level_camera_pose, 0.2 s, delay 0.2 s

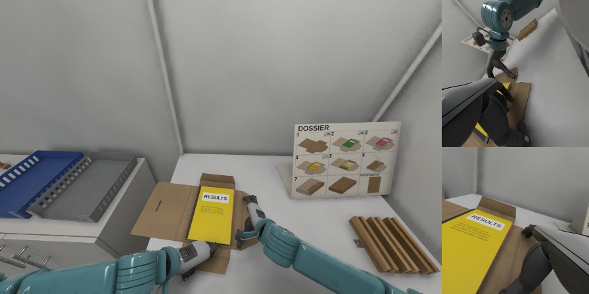R 74 571 270, -40 91 15, 24 -5 97, 96, tips 16 -37 106, 21 130 107, 5 131 107. L -57 567 141, 7 100 5, -79 9 -61, 30, tips 16 -15 107, 16 -78 108, 6 -43 74. Base. Camera 1421, 0 64 77, 100 0 0
R518643317460591515524495597096t500500500i500500500m500500500 L486642285507600505421509439030t500500500i500500500m500500500 B500500500

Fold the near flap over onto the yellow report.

R518644317461591515524494597096t498501501i500500501m499499501 L485644284507600505421509439030t500499500i501500500
